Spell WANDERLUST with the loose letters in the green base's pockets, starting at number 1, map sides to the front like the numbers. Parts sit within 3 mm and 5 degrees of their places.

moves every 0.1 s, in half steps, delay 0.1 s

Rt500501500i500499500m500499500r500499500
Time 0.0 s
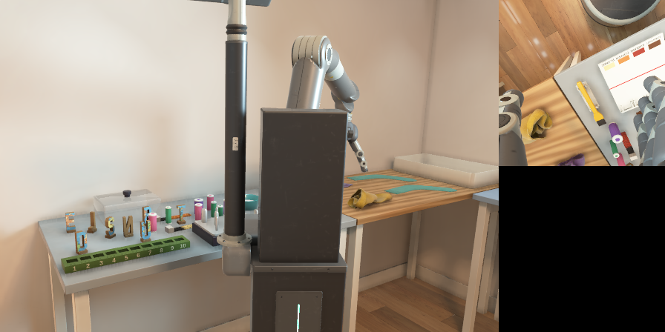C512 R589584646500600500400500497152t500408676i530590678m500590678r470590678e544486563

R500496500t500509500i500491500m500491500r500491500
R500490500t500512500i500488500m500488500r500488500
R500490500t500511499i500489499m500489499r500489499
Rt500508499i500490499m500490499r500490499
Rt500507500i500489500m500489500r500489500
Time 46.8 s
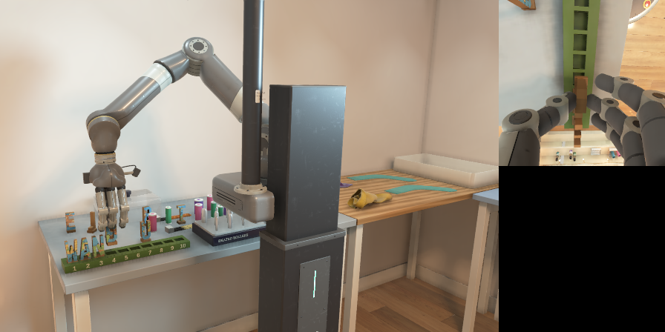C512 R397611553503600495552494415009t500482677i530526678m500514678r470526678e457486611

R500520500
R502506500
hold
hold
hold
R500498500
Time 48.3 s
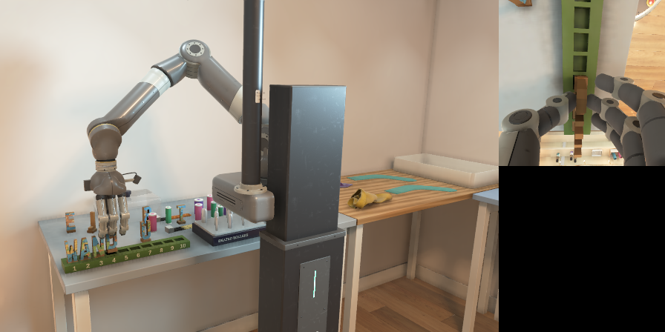C512 R397615553502600496552495415009t500482677i530526678m500514678r470526678e455489611

R500504500
R500508500502500502500
R498508498
R498508498500500500500
R500510500
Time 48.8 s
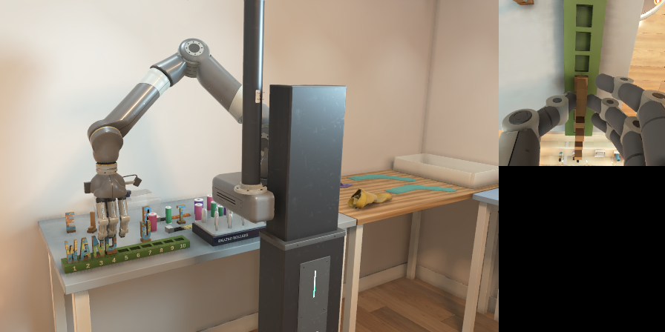C512 R397616552500600498552499415009t500482677i530526678m500514678r470526678e454488608

R502512500
R502510500
Re496506506
hold
R500500500
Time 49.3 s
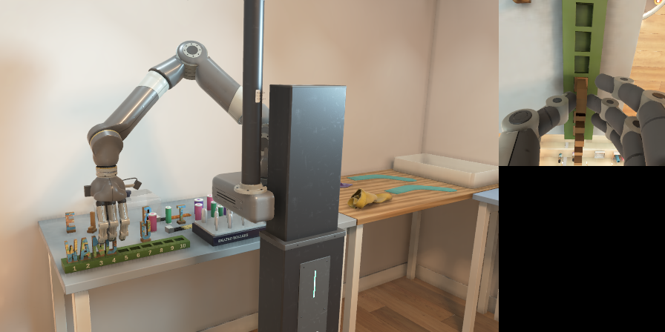C512 R397618552500600498552498415009t500482677i530526678m500514678r470526678e453489609

hold
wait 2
Rt500501500m500499500
Rt500501500m500499500
Rt500498500i500502500m500501500r500502500
Rt500497499i500503500m500502499r500503500
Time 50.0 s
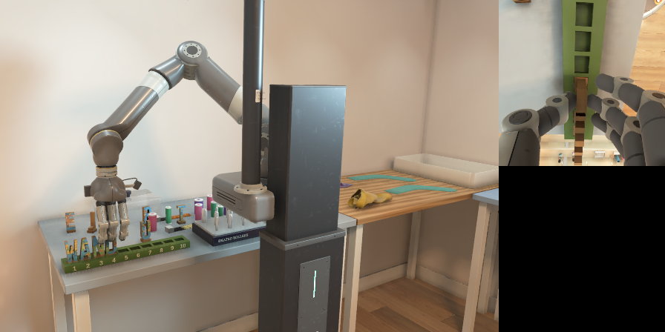C512 R397619552500600498552498415011t500482677i530526678m500515679r470526678e452490609

Rt500496499i500505500m500503499r500505500
R500496502t500490499i500506500m500510499r500506500
R498476504t500492500i500503500m500509500r500503500
R489456511t500494500i500499500r500499500
R466452538t500498500i500496500r500496500
